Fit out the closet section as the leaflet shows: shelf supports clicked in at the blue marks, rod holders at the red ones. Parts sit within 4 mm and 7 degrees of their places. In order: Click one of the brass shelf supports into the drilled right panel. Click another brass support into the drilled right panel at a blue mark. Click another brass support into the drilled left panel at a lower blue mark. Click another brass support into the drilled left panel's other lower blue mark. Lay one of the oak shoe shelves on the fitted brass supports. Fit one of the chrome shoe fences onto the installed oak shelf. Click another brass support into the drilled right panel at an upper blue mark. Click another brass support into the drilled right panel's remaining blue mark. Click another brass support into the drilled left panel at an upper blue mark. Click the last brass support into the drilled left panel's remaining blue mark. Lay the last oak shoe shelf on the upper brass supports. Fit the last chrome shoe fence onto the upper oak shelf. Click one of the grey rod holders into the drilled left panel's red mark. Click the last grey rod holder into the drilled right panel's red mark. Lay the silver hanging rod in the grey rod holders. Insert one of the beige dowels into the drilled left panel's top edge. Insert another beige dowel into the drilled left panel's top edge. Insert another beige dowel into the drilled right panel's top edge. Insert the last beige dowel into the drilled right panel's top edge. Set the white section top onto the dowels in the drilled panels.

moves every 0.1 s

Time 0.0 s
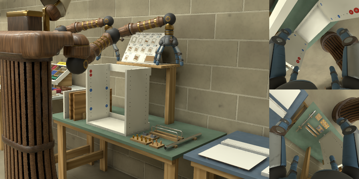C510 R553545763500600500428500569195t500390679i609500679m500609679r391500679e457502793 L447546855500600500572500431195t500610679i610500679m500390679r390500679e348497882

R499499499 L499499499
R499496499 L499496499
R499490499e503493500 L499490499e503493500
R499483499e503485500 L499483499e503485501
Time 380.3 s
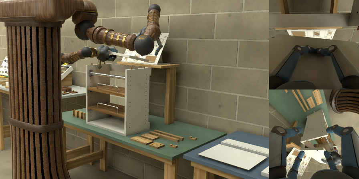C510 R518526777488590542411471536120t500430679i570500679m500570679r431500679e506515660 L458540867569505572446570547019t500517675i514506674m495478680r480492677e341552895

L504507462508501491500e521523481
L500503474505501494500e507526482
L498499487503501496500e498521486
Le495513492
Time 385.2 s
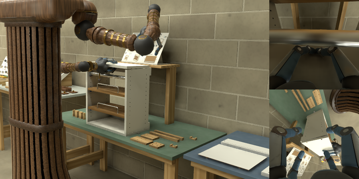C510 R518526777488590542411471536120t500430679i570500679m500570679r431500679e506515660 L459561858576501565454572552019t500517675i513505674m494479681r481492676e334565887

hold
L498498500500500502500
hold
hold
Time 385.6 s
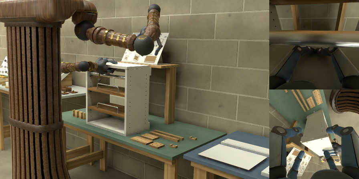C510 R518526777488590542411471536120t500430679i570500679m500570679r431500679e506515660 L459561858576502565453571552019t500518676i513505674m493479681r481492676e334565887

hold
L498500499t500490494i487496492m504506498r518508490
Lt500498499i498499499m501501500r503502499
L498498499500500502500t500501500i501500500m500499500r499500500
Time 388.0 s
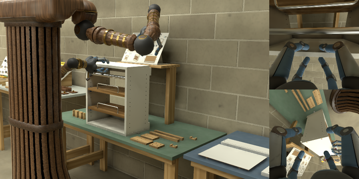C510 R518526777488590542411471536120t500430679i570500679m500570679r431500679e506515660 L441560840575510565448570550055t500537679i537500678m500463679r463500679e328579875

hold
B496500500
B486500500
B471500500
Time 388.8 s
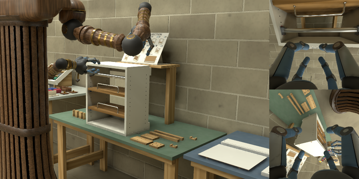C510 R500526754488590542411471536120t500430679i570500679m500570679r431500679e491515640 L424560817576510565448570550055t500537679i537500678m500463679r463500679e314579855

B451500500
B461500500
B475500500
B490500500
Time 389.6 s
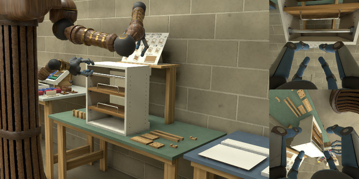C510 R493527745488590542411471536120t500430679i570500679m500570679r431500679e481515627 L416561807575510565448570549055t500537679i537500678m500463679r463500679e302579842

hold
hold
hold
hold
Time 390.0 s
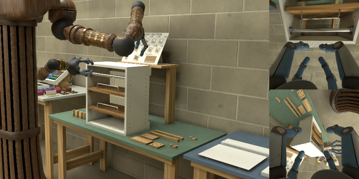C510 R492526743488590542411471536120t500430679i570500679m500570679r431500679e481515626 L415560806576510565448570550055t500537679i537500678m500463679r463500679e302579841

hold
hold
hold
hold
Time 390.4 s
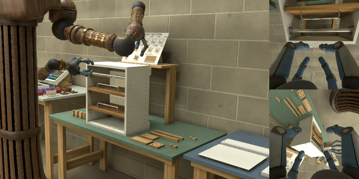C510 R492526744488590542411471536120t500430679i570500679m500570679r431500679e481515626 L416560806576510565448570550055t500537679i537500678m500463679r463500679e302579841

hold
hold
hold
hold
hold
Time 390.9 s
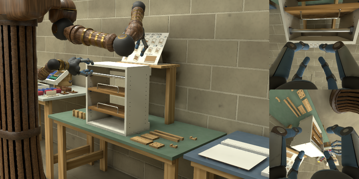C510 R492526744488590542411471536120t500430679i570500679m500570679r431500679e481515626 L416560806576510565448570550055t500537679i537500678m500463679r463500679e302579841

hold
hold
hold
hold
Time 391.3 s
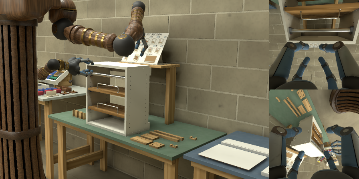C510 R492526743488590542411471536120t500430679i570500679m500570679r431500679e481515626 L416560806576510565448570550055t500537679i537500678m500463679r463500679e302579841

done
